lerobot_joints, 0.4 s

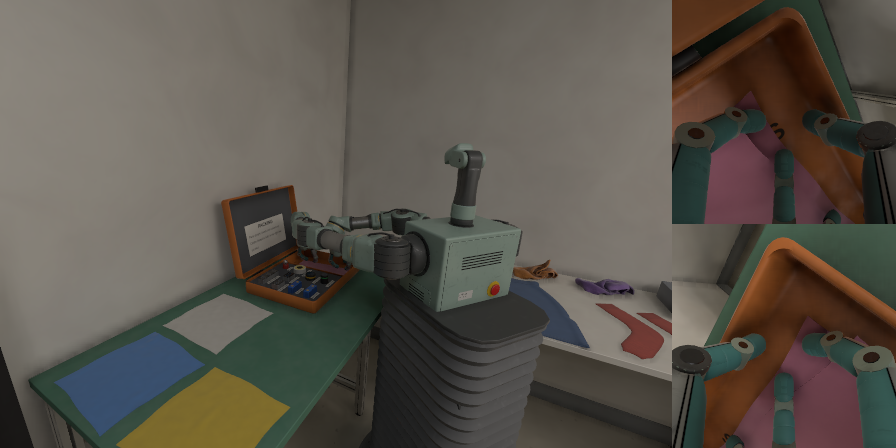R joints 89 -20 -105 40 -135 105 77, 606 92 27, 27 -30 -92, -62 68 -40, 36, tips 0 -26 146, 23 13 147, -23 13 147. L joints 85 22 -92 39 -95 74 -59, 733 202 28, 28 -33 -90, 57 -70 43, 36, tips 0 26 147, 22 -13 146, -23 -13 146. Torso joints 331. Base. Camera -601 676 622, 87 -39 -28, -40 -92 4
{"right_j1.pos": 89.0, "right_j2.pos": -20.5, "right_j3.pos": -105.4, "right_j4.pos": 39.9, "right_j5.pos": -135.0, "right_j6.pos": 105.4, "right_j7.pos": 76.6, "right_grip.pos": 25, "right_thumb_x.pos": 0.0, "right_thumb_y.pos": -25.9, "right_thumb_z.pos": 146.5, "right_index_x.pos": 22.6, "right_index_y.pos": 12.9, "right_index_z.pos": 146.6, "right_middle_x.pos": -22.5, "right_middle_y.pos": 13.0, "right_middle_z.pos": 147.0, "left_j1.pos": 85.2, "left_j2.pos": 22.4, "left_j3.pos": -92.0, "left_j4.pos": 38.8, "left_j5.pos": -94.9, "left_j6.pos": 74.1, "left_j7.pos": -59.3, "left_grip.pos": 25, "left_thumb_x.pos": 0.0, "left_thumb_y.pos": 26.2, "left_thumb_z.pos": 146.5, "left_index_x.pos": 22.4, "left_index_y.pos": -13.0, "left_index_z.pos": 146.4, "left_middle_x.pos": -22.5, "left_middle_y.pos": -12.8, "left_middle_z.pos": 146.4, "t1.pos": 330.5, "forward.pos": 0.0, "left.pos": 0.0, "turn_left.pos": 0.0}

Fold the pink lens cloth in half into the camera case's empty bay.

{"right_j1.pos": 88.7, "right_j2.pos": -20.7, "right_j3.pos": -105.5, "right_j4.pos": 39.4, "right_j5.pos": -135.1, "right_j6.pos": 105.2, "right_j7.pos": 76.5, "right_grip.pos": 25, "right_thumb_x.pos": 0.0, "right_thumb_y.pos": -26.0, "right_thumb_z.pos": 146.4, "right_index_x.pos": 22.5, "right_index_y.pos": 12.7, "right_index_z.pos": 146.7, "right_middle_x.pos": -22.4, "right_middle_y.pos": 12.8, "right_middle_z.pos": 147.0, "left_j1.pos": 84.8, "left_j2.pos": 22.4, "left_j3.pos": -91.9, "left_j4.pos": 38.5, "left_j5.pos": -94.7, "left_j6.pos": 73.8, "left_j7.pos": -59.6, "left_grip.pos": 25, "left_thumb_x.pos": 0.0, "left_thumb_y.pos": 26.8, "left_thumb_z.pos": 146.2, "left_index_x.pos": 23.1, "left_index_y.pos": -13.4, "left_index_z.pos": 146.9, "left_middle_x.pos": -22.5, "left_middle_y.pos": -12.6, "left_middle_z.pos": 146.3, "t1.pos": 330.5, "forward.pos": 0.0, "left.pos": 0.0, "turn_left.pos": 0.0}
